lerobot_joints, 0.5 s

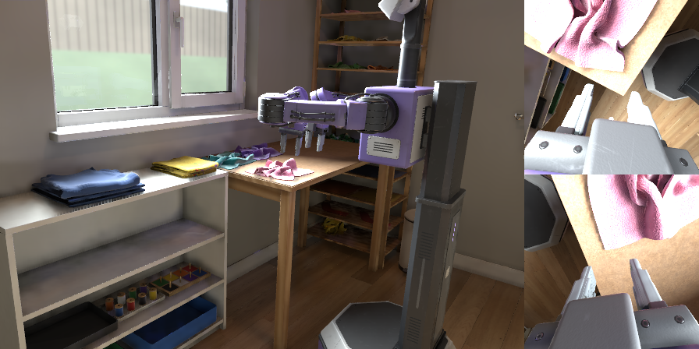R joints 80 40 102 114 -59 -123 29, 456 -115 899, 10 -6 -99, 99 -7 11, 50. L joints 91 38 91 113 -60 -105 34, 454 76 908, 10 -5 -99, -96 -28 -8, 50. Torso joints 685. Base. Camera -434 1481 1243, 57 -78 -25, -80 -59 3
{"right_j1.pos": 79.8, "right_j2.pos": 40.3, "right_j3.pos": 101.7, "right_j4.pos": 114.1, "right_j5.pos": -59.3, "right_j6.pos": -122.8, "right_j7.pos": 28.6, "right_grip.pos": 53, "left_j1.pos": 91.2, "left_j2.pos": 38.0, "left_j3.pos": 91.2, "left_j4.pos": 112.6, "left_j5.pos": -59.7, "left_j6.pos": -105.5, "left_j7.pos": 34.1, "left_grip.pos": 53, "t1.pos": 685.3, "forward.pos": 0.0, "left.pos": 0.0, "turn_left.pos": 0.0}

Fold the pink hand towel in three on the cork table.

{"right_j1.pos": 70.8, "right_j2.pos": 39.7, "right_j3.pos": 103.1, "right_j4.pos": 111.0, "right_j5.pos": -71.5, "right_j6.pos": -115.1, "right_j7.pos": 18.5, "right_grip.pos": 53, "left_j1.pos": 83.2, "left_j2.pos": 33.1, "left_j3.pos": 89.9, "left_j4.pos": 108.4, "left_j5.pos": -69.5, "left_j6.pos": -104.6, "left_j7.pos": 17.8, "left_grip.pos": 53, "t1.pos": 683.1, "forward.pos": 0.0, "left.pos": 0.0, "turn_left.pos": 0.0}
